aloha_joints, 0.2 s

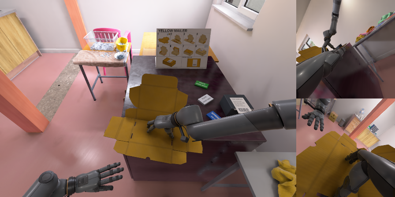R joints 76 63 -113 118 37 -13 33, 470 -61 876, 7 1 -100, 32 95 3, 96, tips 17 -14 121, 29 107 123, 6 107 124, -13 40 67. L joints -35 37 -6 112 109 -59 -100, 271 185 770, 18 -52 -84, -28 79 -55, 28, tips 58 -103 74, 33 -143 96, 6 -153 102, -22 -144 98. Torso joints 720. Base. Head 0 46. Camera 129 0 1476, 70 0 -72, 0 -100 0
[-0.606, 0.647, -0.100, 1.950, 1.894, -1.037, -1.742, 0.29, 0.058, -0.103, 0.074, 0.033, -0.143, 0.096, 0.006, -0.153, 0.102, -0.022, -0.144, 0.098, 1.320, 1.099, -1.966, 2.057, 0.647, -0.230, 0.571, 1.00, 0.017, -0.014, 0.121, 0.029, 0.107, 0.123, 0.006, 0.107, 0.124, -0.013, 0.040, 0.067, 0.720, 0.000, 0.000, 0.000, 0.000, 0.801]

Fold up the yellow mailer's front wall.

[-0.602, 0.648, -0.104, 1.953, 1.890, -1.033, -1.732, 0.29, 0.059, -0.103, 0.074, 0.033, -0.143, 0.096, 0.006, -0.153, 0.102, -0.022, -0.144, 0.098, 1.321, 1.085, -1.977, 2.042, 0.658, -0.228, 0.567, 1.00, 0.017, -0.013, 0.122, 0.029, 0.107, 0.123, 0.006, 0.108, 0.124, -0.013, 0.040, 0.066, 0.719, 0.000, 0.000, 0.001, 0.000, 0.801]
